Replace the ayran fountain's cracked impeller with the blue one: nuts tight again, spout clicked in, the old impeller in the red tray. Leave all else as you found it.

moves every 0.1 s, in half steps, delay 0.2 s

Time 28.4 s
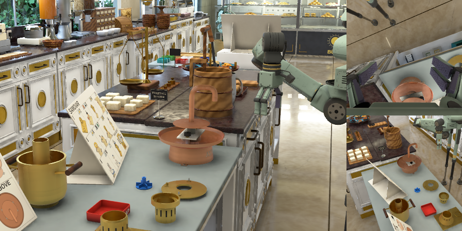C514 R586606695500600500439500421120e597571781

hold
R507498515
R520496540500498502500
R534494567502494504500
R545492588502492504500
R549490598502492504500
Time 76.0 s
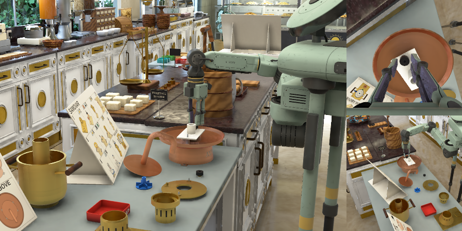C514 R522629745500600499566499425033e612579745

R500506500500500500467
R500500500
hold
hold
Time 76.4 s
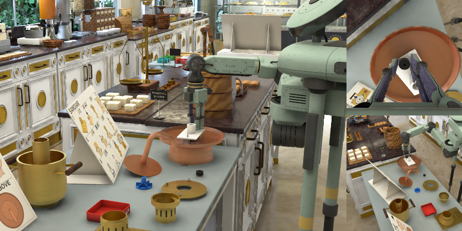C514 R523632745500600500564499424026e612580745

hold
hold
hold
hold
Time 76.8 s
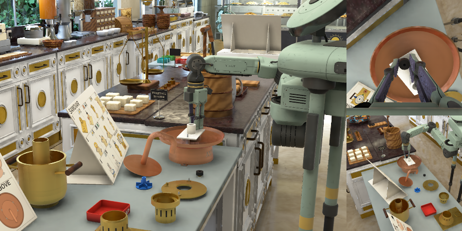C514 R523632745500600500565500424025e612580745

hold
R498500498500450500500
R498500498500400500500
R500500498500382502500
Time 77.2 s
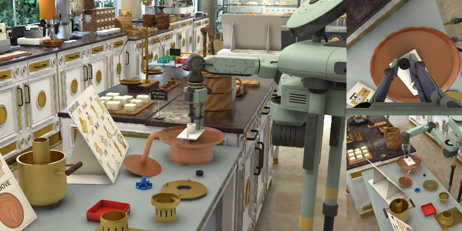C514 R522632745500600500575500434025e612581746

R500500498500382502500e494546517
R500500498500384500500e495530511
R500498498500382500500e500508502
R502498498498380500500
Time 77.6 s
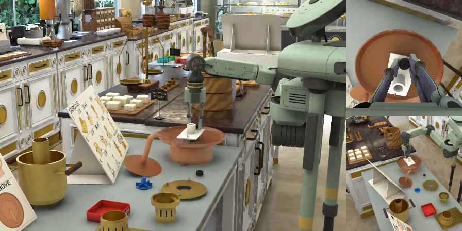C514 R522632745500600500599500517025e610589749

R502498498498384500500e504500500
R502498498498380500500e504498500
R504498498500384500500e504494498
R504498498500384500500
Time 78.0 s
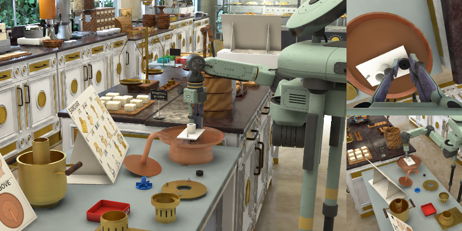C514 R522632745500600500547500588025e610589749

R504498500498382500500e504500500
R504498500500382500500e502494498
R504498500500382498500e504492498
R504498502500384498500e500500500
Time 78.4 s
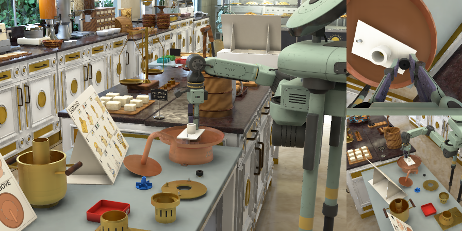C514 R522632744499600500460500592025e611589749

R504498502500382498500e500500500
R504498502500382498500e500500500
R502500504500382500500e502494498
R502500504500384500500e500496498
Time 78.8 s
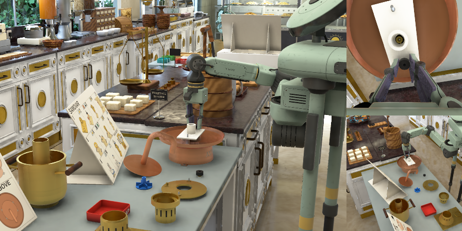C514 R522632744500600500403500526025e611590749

R502500504502382500500e498506502
R500500504502382500500e500500500
R500500504502388500500
R500500504502410500500
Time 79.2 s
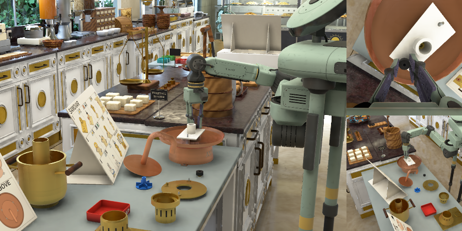C514 R523632745500600499419500442025e611589749

R500500502500438500510
R500500502500466500509
R500498502502494500500
R500498500502546500500e505478493
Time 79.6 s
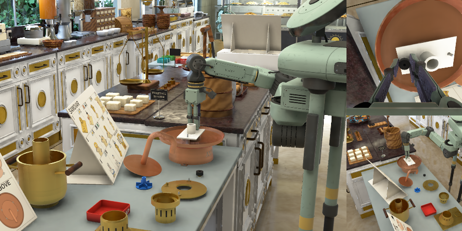C514 R523632745500600499457499410031e610593750

R500500500500594500500
R500500500500614500500
R500500500500616500500
R500500498500618500500e510456483
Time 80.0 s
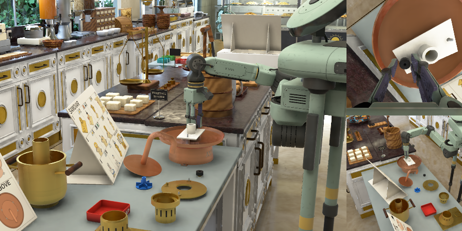C514 R523632745500600500415500448034e611587748

R500500498500618500500e509462485
R500500500500616500500e504490496
R500500500500616500500e504496498
R500500500500616500500e502496498
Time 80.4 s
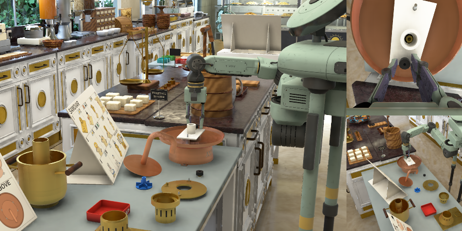C514 R523632745500600500406500535034e612581746

R500498500500618500500e500506502
R500500500500618500500e500504502
R498502500500614500500e500500500
R500500498500618500500e502496498
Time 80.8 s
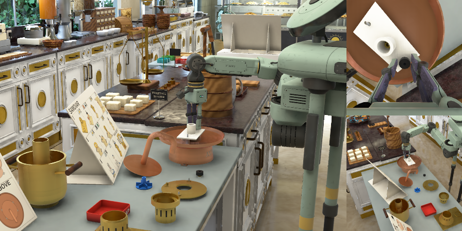C514 R523632745500600499468501595034e612581746

R500500500500618500500e500506502
R498500500502616500500e500498500
R498500500500616500500e498502502
R500500500500616500500e500494498
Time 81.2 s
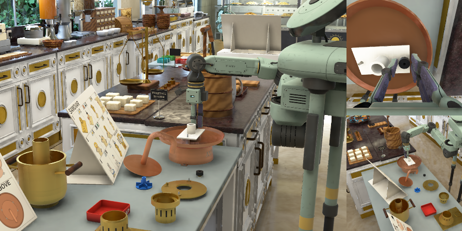C514 R522632745500600500555500584034e612581746

R500500502500616500500e500500500
R500500502500616500500e500500500
R500500500500616500500e498506502
R500500500500618500500e500496498
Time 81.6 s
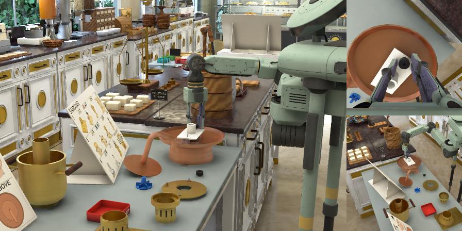C514 R522632745500600500599500510034e612580746

R500500500500616500500e500502500
R500500502500598500500
R500500502500576500466e501486494
R500500500500542500500
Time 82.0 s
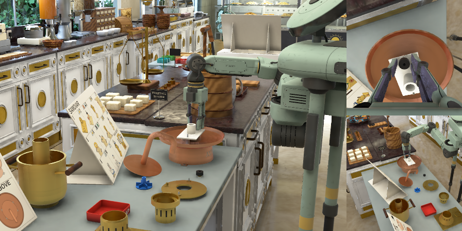C514 R522632745500600500569500428034e612580745

R500500498500504500500
R500500500500450500500
R500498500500408500500
R500498500500390500500
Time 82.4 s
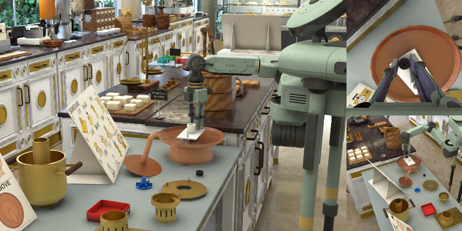C514 R522632745500600500578500438025e612580746

R500498498500382500500
R500498498500380500500
R500498498500384500500e497516506
R500498498500384500500e498506502
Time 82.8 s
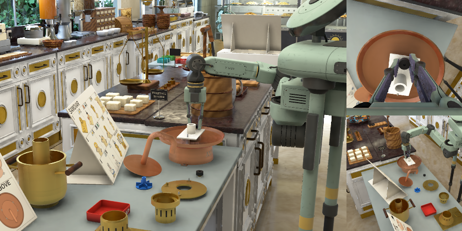C514 R522632745500600500599500512025e611588749

R502498498500382500500e500500500
R502498498500384500500e502500500
R502498498500384500500e502496498
R502498500500382500500e502496498
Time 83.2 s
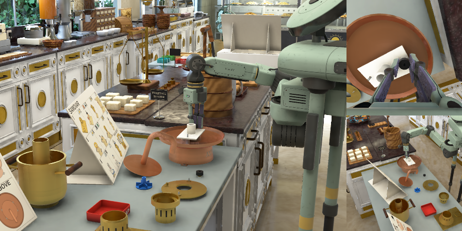C514 R522632745500600500554500584025e610589749

R502498500500382500500e500506502
R502498500500382500500e502500500
R502498500500382500500e502500500
R502498500500382500500e504494498
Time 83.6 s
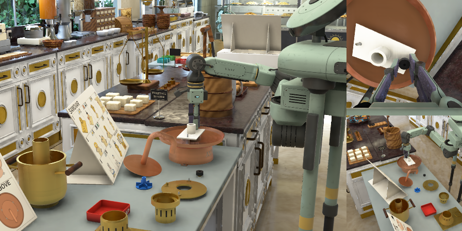C514 R522632745500600500468500595025e611589749

R502498502500382500500
R502498502500384500500e502500500
R502498502500382500500e502498500
R502498502500382500500e504488496
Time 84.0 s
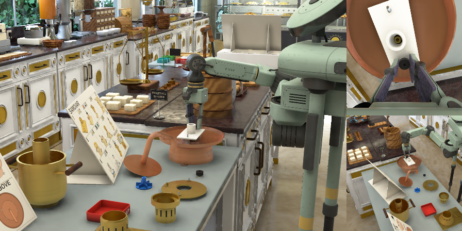C514 R522632745500600500406500534025e611590749

R502498502500384500500
R502498502500384500500e500500500
R500498502500388500500e500498500
R500498502500404500500
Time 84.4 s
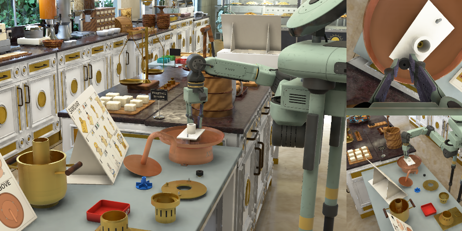C514 R523632745500600500415500447025e611589749

R500498502500426500510
R500498502500458500500
R500498502500482500500
hold
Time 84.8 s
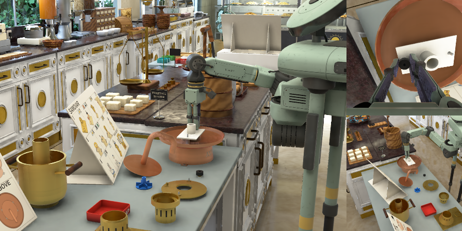C514 R523631745500600500457500410032e610592750

hold
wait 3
R500500498
hold
hold
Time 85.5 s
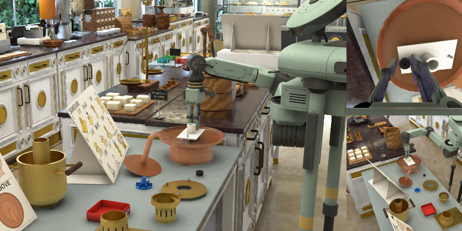C514 R523631745500600500458500409035e610593750

hold
R500500500500550500500
R500500500500600500500e509462487
R500500500500614500500
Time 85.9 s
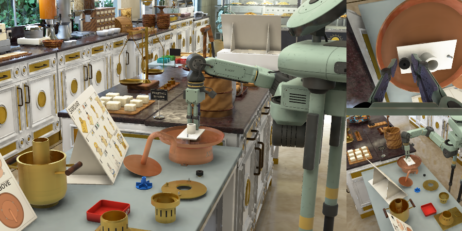C514 R522631745500600500445500417035e610591750

R502500498500618500500
R502500498500618500500
R500500500500616500500e505474489
R500500500500616500500e502488496
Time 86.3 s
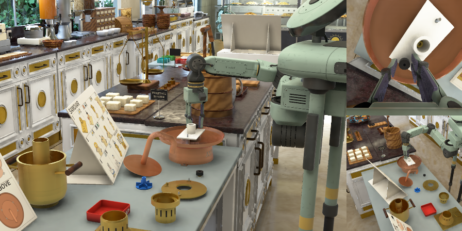C514 R523631744500600500400500501035e612582746

R500500500500618500500e502500500
R500500500500618500500e502498498
R498500500500618500500e500506502
R498498500500618500500e500498500
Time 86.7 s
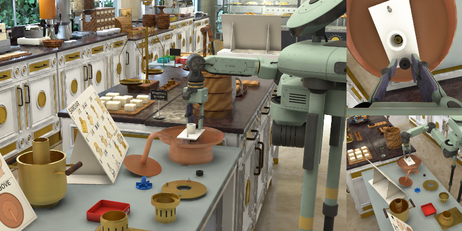C514 R523632744500600500430500571035e612580746

R498500500500618500500e500502502
R500500500500618500500e502498500
R500502500500616500500e500506502
R500500500500618500500e500498498
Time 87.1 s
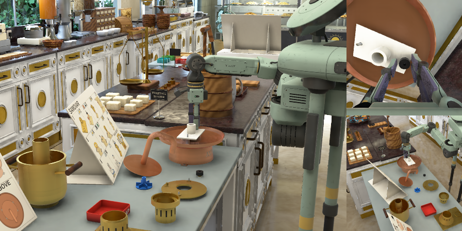C514 R522631744500600499513501599035e612580746

R498500500500616500500e500500500
R500498500500614500500e498504502
R500500500500618500500e498500500
R500500502500616500500e500496498
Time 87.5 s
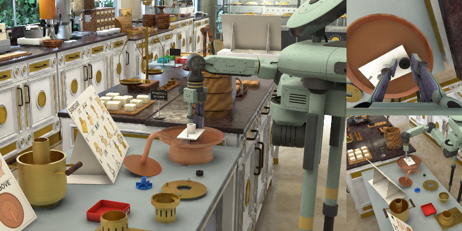C514 R522631744500600499586501552035e612581746

R500500500500616500500e498500500
R500500500500616500500e498500500
R500500500500614500500e498500500
R500500502500598500500
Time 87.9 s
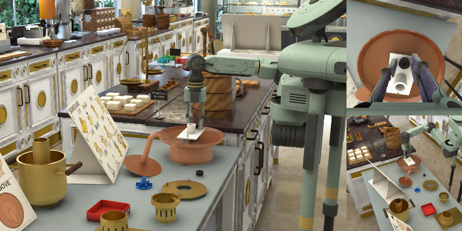C514 R522631745500600500594500465035e612581746

R500500502500578500465
R500500500500544500500
R500500498500504500500
R500500500500452500500
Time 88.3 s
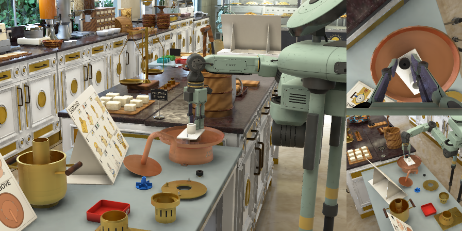C514 R522631745500600500560500420027e612577744

R500500500500408500500e494542519
R500500500500386500500
R500500500500384500500
R500500500500384500500
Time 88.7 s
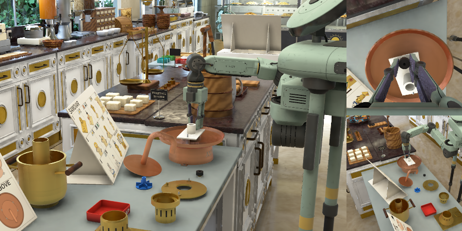C514 R522631745500600500597500477025e612584747

R500500500500382500500e495518507
R500500500500382500500e496506502
R500500498500384500500e496506502
R500500498500382500500e498500500
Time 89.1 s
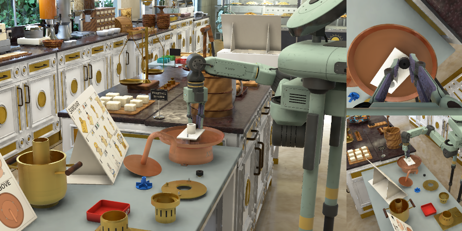C514 R522631745500600500585500552025e611589749

R500500498500384500500e498500500
R500500498500384500500e500494498
R500500498500380500500
R500500498500382500500e500500500
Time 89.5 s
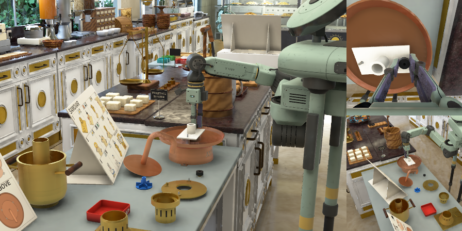C514 R523631745500600500512500599025e611589749

R500500498500382500500e500498500
R500500498500382500500e504492498
R500500498500382500500e502502500
R500500498500380500500e502496498
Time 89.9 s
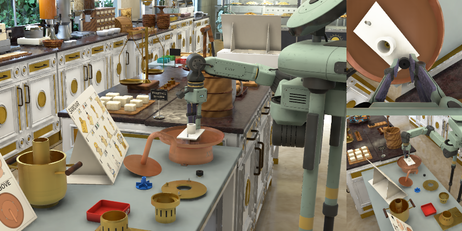C514 R523631745500600500430500572025e611589749

R500500498500384500500e502500500
R500500498500382500500e504498500
R500500498500380500500e502500500
R500500498500384500500e502500500
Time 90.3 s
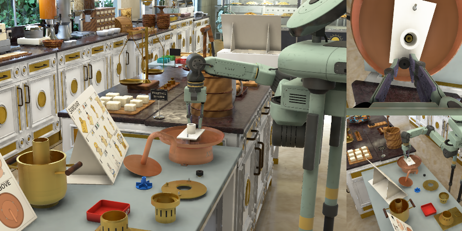C514 R522631745500600500401500489025e610589749

R502500498498388500500e502500500
R502500500498404500500
R502500500500422500510
R502500500500454500509
